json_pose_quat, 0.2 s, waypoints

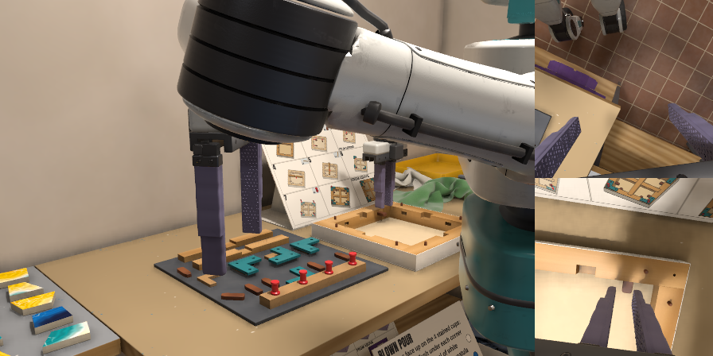R 278 -697 62, 0 -1 -100, -57 -82 0, 24. L 405 151 241, 0 0 -100, 0 100 0, 128. Base. Camera 206 727 458, 26 -94 -23, -97 -26 -2
{"right": {"position": [0.278, -0.697, 0.062], "rotation": [0.003, 0.955, -0.296, 0.001], "gripper": 0.024}, "left": {"position": [0.405, 0.151, 0.241], "rotation": [0.000, 0.000, -1.000, 0.000], "gripper": 0.128}, "base": [0.000, 0.000, 0.000]}

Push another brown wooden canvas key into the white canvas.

{"right": {"position": [0.283, -0.668, 0.076], "rotation": [0.002, 0.955, -0.297, -0.001]}}
